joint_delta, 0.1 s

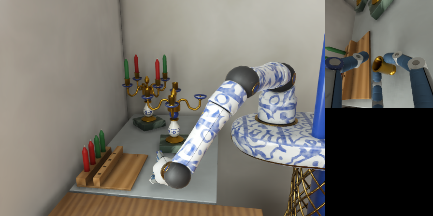R joints -65 76 -17 67 -36 81 -47, 472 255 863, 37 -83 -42, -29 32 -90, 31, tips 0 -30 147, 19 8 144, -19 7 145. Torso joints 587. Base. Camera 258 1178 1395, 21 -93 -30, -98 -21 -3

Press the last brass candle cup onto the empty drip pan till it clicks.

R500512502494498495503485t500499500i481499492m519498492 B500500500
